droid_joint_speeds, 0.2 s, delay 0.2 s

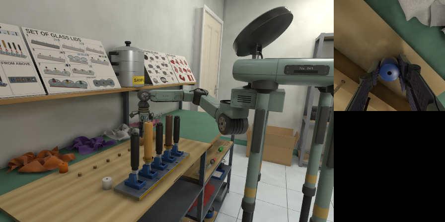R joints 49 103 -88 97 -77 90 6, 749 4 34, 0 0 -100, 68 -74 0, 34. Torso joints 619. Base. Camera 51 986 427, 47 -86 -19, -87 -48 3

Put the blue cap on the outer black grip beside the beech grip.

[-0.03, 0.13, 0.15, -0.08, 0.15, 0.15, -0.10, 1.00, 0.000, 0.000, 0.000, 0.00]
